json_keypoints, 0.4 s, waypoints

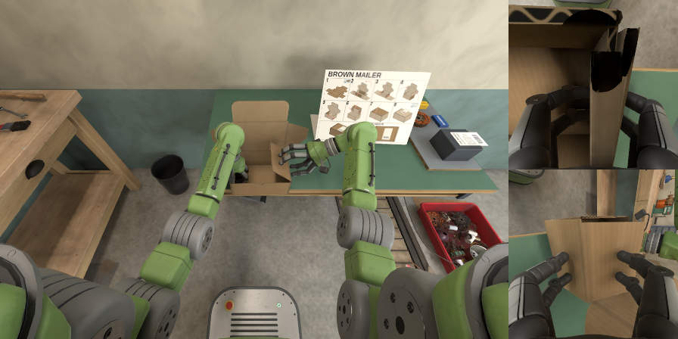R 556 -126 102, 0 81 -59, 0 59 81, 70, tips 19 -43 145, 18 43 146, -18 43 145, -18 -43 145. L 556 81 0, 1 2 -100, -1 100 2, 5, tips 18 12 129, 18 -9 129, -18 -9 129, -18 12 129. Base. Head 0 54. Camera 105 -2 701, 58 0 -81, 0 -100 0
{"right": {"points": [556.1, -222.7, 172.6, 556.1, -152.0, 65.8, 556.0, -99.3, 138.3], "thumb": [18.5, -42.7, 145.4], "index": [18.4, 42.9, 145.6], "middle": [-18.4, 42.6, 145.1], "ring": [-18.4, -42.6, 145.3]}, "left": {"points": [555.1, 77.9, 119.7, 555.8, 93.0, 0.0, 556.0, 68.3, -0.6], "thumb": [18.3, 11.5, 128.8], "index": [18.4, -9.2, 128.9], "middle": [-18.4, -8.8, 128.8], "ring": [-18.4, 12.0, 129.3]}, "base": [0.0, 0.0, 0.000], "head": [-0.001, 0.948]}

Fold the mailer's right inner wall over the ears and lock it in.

{"right": {"points": [557.4, -192.9, 174.5, 557.1, -149.2, 54.0, 557.0, -80.5, 112.7], "thumb": [18.5, -42.9, 145.4], "index": [18.4, 43.4, 146.0], "middle": [-18.4, 42.9, 145.2], "ring": [-18.4, -42.9, 145.3]}, "left": {"points": [553.7, 78.5, 111.0, 553.2, 91.6, -8.7, 553.2, 71.6, -9.2], "thumb": [18.4, 5.5, 125.2], "index": [18.4, 2.2, 122.5], "middle": [-18.4, 1.9, 122.8], "ring": [-18.4, -2.1, 122.3]}, "base": [0.0, 0.1, 0.000]}
